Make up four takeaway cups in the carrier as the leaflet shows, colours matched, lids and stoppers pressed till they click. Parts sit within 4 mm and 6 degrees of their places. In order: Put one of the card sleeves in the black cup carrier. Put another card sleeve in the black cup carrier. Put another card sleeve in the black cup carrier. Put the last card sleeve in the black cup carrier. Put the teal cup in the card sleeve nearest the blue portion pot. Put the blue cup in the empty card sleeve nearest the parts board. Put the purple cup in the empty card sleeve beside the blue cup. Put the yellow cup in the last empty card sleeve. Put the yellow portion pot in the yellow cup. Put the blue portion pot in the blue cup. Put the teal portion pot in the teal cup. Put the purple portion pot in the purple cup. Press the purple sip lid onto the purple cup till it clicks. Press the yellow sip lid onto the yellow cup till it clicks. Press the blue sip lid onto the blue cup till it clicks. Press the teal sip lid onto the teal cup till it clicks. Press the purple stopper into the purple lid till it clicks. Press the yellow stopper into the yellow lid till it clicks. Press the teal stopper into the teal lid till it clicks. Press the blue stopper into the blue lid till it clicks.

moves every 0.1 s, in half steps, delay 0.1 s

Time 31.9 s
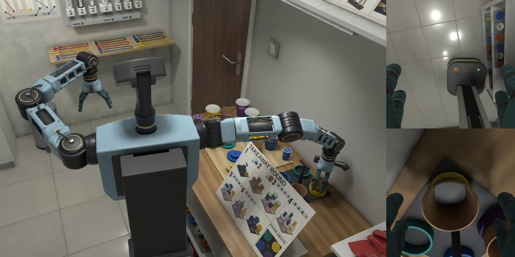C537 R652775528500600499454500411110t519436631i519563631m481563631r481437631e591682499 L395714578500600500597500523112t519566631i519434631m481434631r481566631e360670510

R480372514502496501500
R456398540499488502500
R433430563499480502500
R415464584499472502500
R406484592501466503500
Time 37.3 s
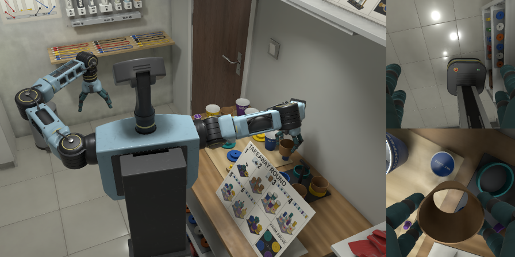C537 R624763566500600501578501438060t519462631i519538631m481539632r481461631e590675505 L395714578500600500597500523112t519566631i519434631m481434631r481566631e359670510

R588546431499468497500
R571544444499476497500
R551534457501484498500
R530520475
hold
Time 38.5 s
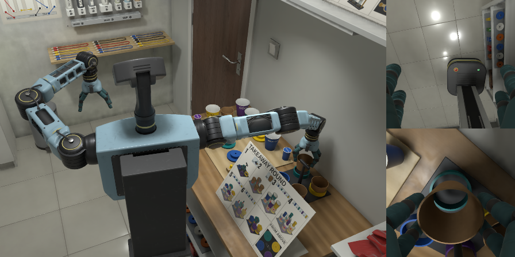C537 R639772555500600500588500452060t519462631i519538631m481539632r481461631e590681507 L395714578500600500597500523112t519566631i519434631m481434631r481566631e360670510

R498544499
R500546500
R498542499
R499532497
R497518497
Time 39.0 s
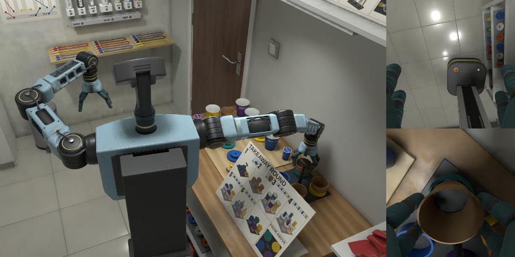C537 R640781555500600500588500452060t519462631i519538631m481539632r481461631e589689511 L395714578500600500597500523112t519566631i519434631m481434631r481566631e359670510

hold
hold
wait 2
Rt500501500i500499500m500499500r500502500
R499498497t500499500i500501500m500501500r500501500
Rt500498500i500502500m500502500r500498500
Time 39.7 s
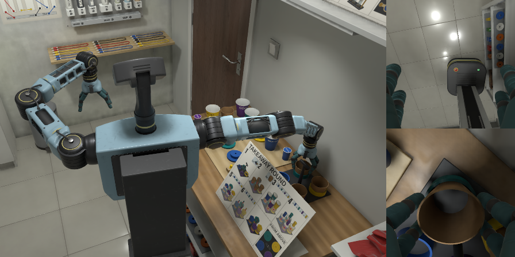C537 R640783555500600500588500452060t519462631i519538631m481540632r481461631e589689512 L395714578500600500597500523112t519566631i519434631m481434631r481566631e360670510

Rt500496500i500504500m500504500r500495500
Rt500489500i500511500m500510500r500489500
Rt500479500i500521500m500521500r500478500
Rt500480500i500520500m500519500r500480500
Rt500487499m500513499
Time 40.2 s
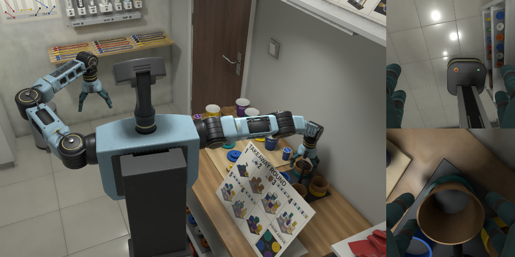C537 R640783555500600500588500452092t519445632i519553632m481554632r481446632e589689512 L395714578500600500597500523112t519566631i519434631m481434631r481566631e360670510

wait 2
Ri500501500
R499496497
R496482499
R492460504
R478442515500504500500
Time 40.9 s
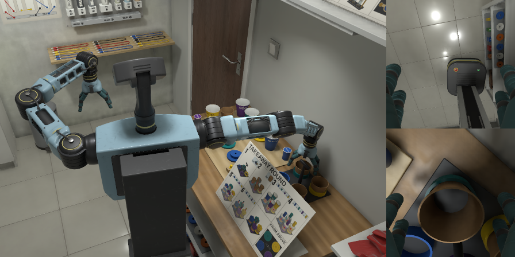C537 R639780555500600500588500452110t519437631i519563631m481562631r481437631e589687511 L395714578500600500597500523112t519566631i519434631m481434631r481566631e360670510

R453432536500508500500
R430434554500514500500
R417438568499518502500
R408450575499522502500e500496500
R404460579499524502500e499512510
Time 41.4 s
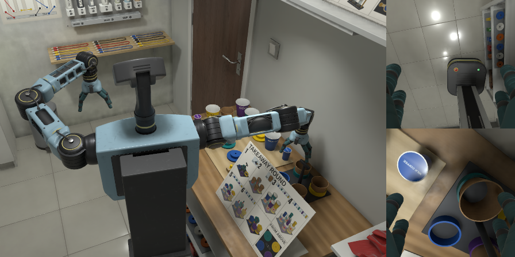C537 R628768565501600500583499445110t519437631i519563631m481563631r481437631e590679507 L395714577500600500597500523112t519566631i519434631m481434631r481566631e360670510

R404472580502526501500
R401484582502528501500
R401492582502526501500
R402496578500524500500
R414496569500520500500
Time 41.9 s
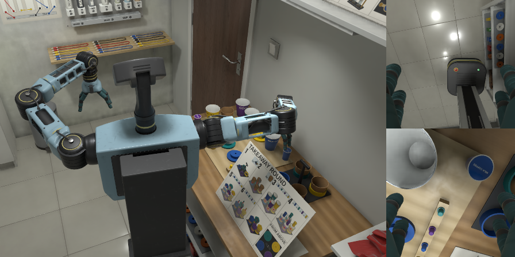C537 R607764583500600500571500430110t519437631i519563631m481563631r481437631e589684511 L395714577500600500597500523112t519566631i519434631m481434631r481566631e360670510

R432498554502514501500
R454498535502508501500
R475498517
hold
hold
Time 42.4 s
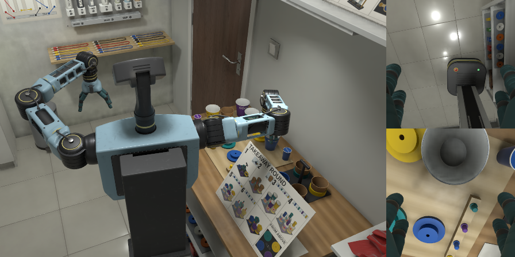C537 R596764593500600500565500424110t519437631i519563631m481563631r481437631e586690518 L395714578500600500597500523112t519566631i519434631m481434631r481566631e359670510

R499498497
hold
B502500500
B507502500
B515504500
B524506500
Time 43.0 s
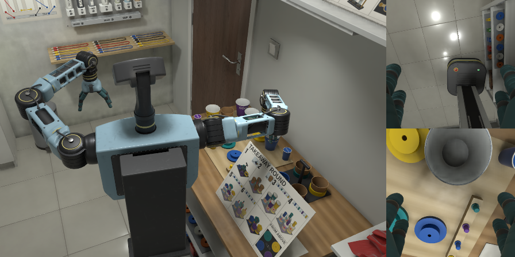C537 R595764595500600500565500424110t519437631i519563631m481563631r481437631e585690521 L394714579500600500597500523112t519566631i519434631m481434631r481566631e358670513

B532507500
B539509500
B545511500
B550512500
B554513501
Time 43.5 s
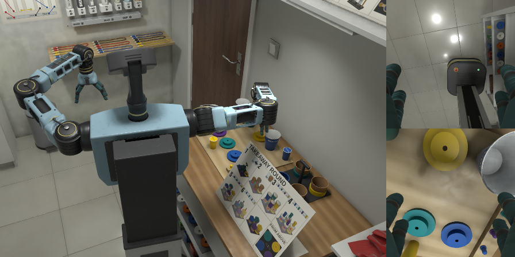C537 R586764612500600500565500424110t519437631i519563631m481563631r481437631e577691536 L386714597500600500597500523112t519566631i519434631m481434631r481566631e351670527

B557514501
B559514500
B559514500
B557514500
B555514501
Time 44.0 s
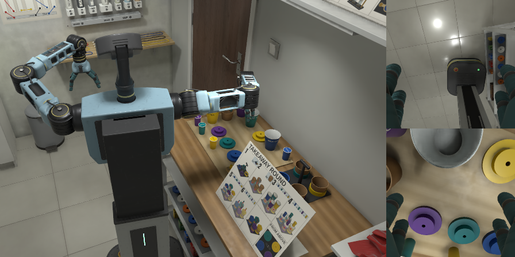C537 R571764640500600500565500424110t519437631i519563631m481563631r481437631e564690563 L371714624500600500597500524112t519566631i519434631m481434631r481566631e337670554

B551512501
B547511500
B541510500
B534508500
B526506500
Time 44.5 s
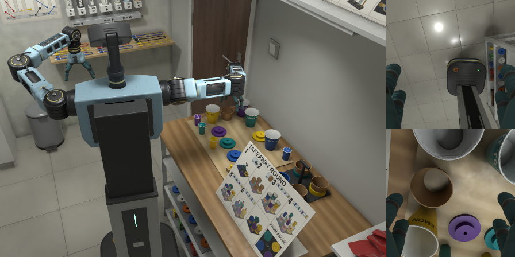C537 R560764663500600500565500424110t519437631i519563631m481563631r481437631e551690586 L359714647500600500597500524112t519566631i519434631m481434631r481566631e325670577

B518504500
B510503500
hold
hold
hold
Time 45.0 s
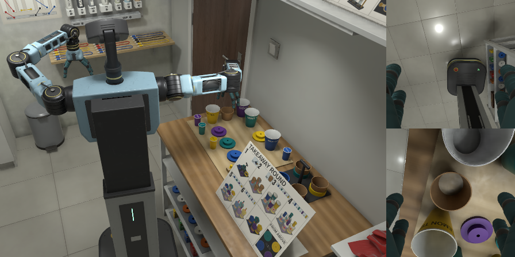C537 R557764668500600500565500424110t519437631i519563631m481563631r481437631e548690594 L356714652500600500597500524112t519566631i519434631m481434631r481566631e321670585

hold
hold
hold
hold
hold
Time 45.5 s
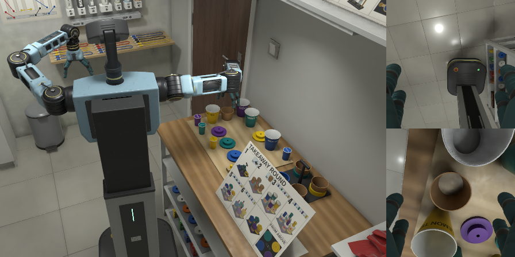C537 R557764668500600500565500424110t519437631i519563631m481563631r481437631e547690594 L356714653500600500597500524112t519566631i519434631m481434631r481566631e321670585

R501522498
R502548501
R500574500
R501582498
R499574497
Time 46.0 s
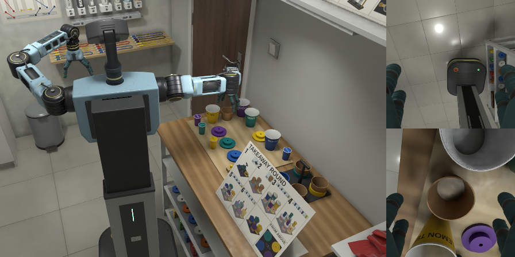C537 R557774669500600500565500424110t519437631i519563631m481563631r481437631e546695597 L356714653500600500597500524112t519566631i519434631m481434631r481566631e321670585

R499556497
R499532497
hold
hold
hold
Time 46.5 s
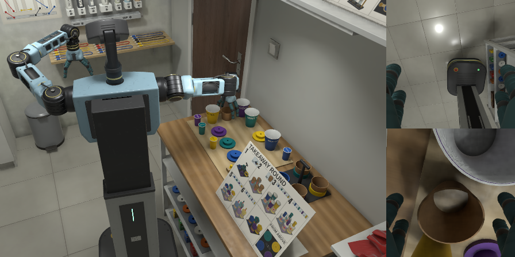C537 R557782669500600500565500424110t519437631i519563631m481563631r481437631e544698598 L356714652500600500597500524112t519566631i519434631m481434631r481566631e321670585

hold
Rt500512500i500488500m500488500r500511500
hold
Rt500511500i500489500m500489500r500510500
Rt500511499i500490499m500489499r500510499
Rt500512500i500489500m500489500r500510500
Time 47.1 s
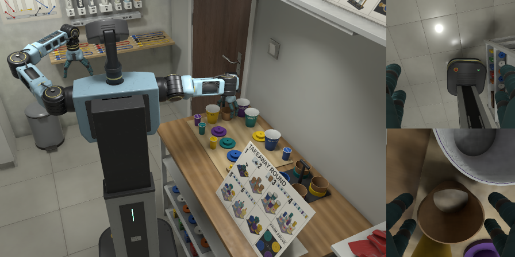C537 R557782669500600500565500424085t519450631i519551631m481551631r481448632e544698598 L356714652500600500597500524112t519566631i519434631m481434631r481566631e321670585

Rt500512500i500489500m500489500r500510500
Rt500506500i500489500m500490500r500511500
Rt500505500i500496500m500495500r500510500
Rt500501500i500495500m500500499r500504500
Rt500502500i500497500m500497500r500501500
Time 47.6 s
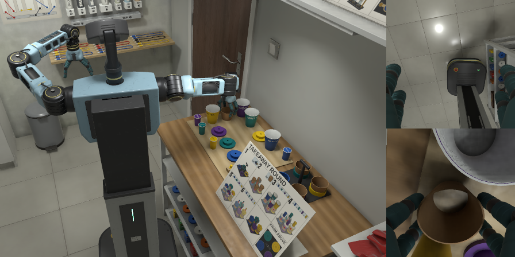C537 R557782669500600500565500424061t519462631i519539631m481539631r481461632e544698598 L356714652500600500597500524112t519566631i519434631m481434631r481566631e321670585

Rt500502500i500496500m500495500r500501500
hold
Rr500502500
Rm500497500
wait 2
R499472496
R503444491
R517412476
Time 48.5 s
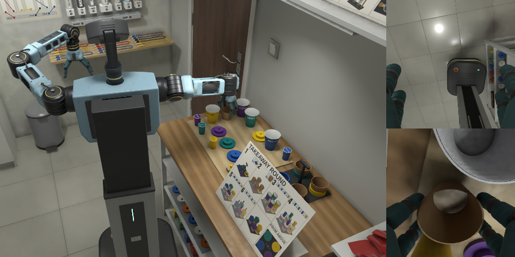C537 R557780669500600500565500424060t519462631i519538631m481538631r481461632e544698598 L356714653500600500597500524112t519566631i519434631m481434631r481566631e321670585

R530396458
R542390441500502500500
R552396427
R563422412499504502500
R572452398497504501500
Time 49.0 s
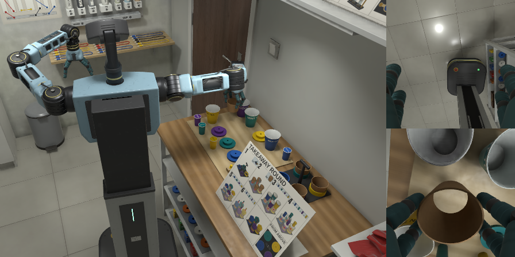C537 R565759658501600501565500424060t519462631i519538631m481538631r481461632e550683587 L356714652500600500597500524112t519566631i519434631m481434631r481566631e321670585

R576478387497504501500
R577490381497504501500e499444436
R573496378500506500500e498454435
R570496376500506500500
R566498375500506500500
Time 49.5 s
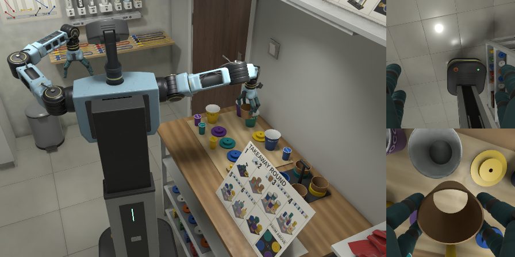C537 R581755635500600501562500422059t519462631i519538631m481538631r481461632e551669573 L356714652500600500597500524112t519566631i519434631m481434631r481566631e321670585

R562498374500506500500
R560498373
R556498372498506499500
R553498370498506499500
R551498369498506499500
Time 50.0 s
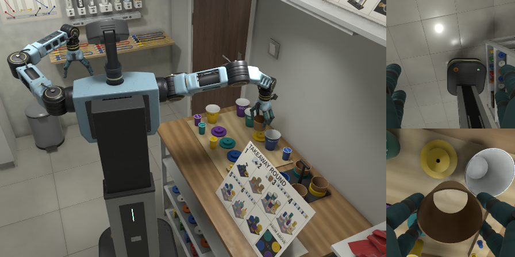C537 R596755605500600501558500419059t519462631i519538631m481538631r481461632e549662558 L356714652500600500597500524112t519566631i519434631m481434631r481566631e321670585

R547498368498506499500e490502443
R544498365
R540500364500504500500
R538500363500504500500
R534500363500506500500
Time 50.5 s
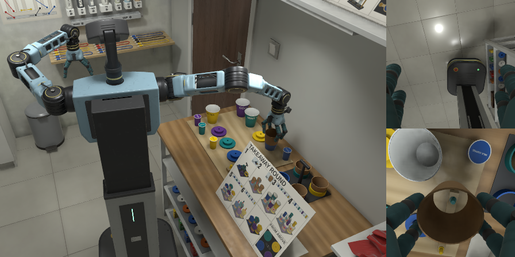C537 R606756576500600501555501417059t519462631i519538631m481538631r481461632e546663545 L356714652500600500597500524112t519566631i519434631m481434631r481566631e321670585

R529500364498506499500
R526506363
R524516368498504499500
R518546390
R513574417
